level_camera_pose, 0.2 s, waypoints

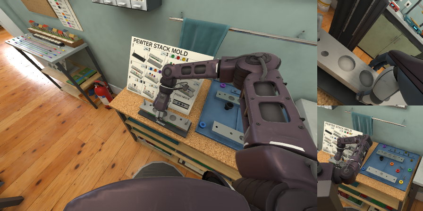R 23 460 271, 4 100 -3, -49 -1 -87, 50, tips 13 8 105, 20 71 105, 5 71 106, -9 36 47, -18 35 43. Base. Camera 512, 0 82 57, 100 0 0
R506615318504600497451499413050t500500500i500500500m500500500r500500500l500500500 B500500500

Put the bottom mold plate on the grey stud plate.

R506616318504600497451499413036t502528494i499485498m500486497r500499500l501499501
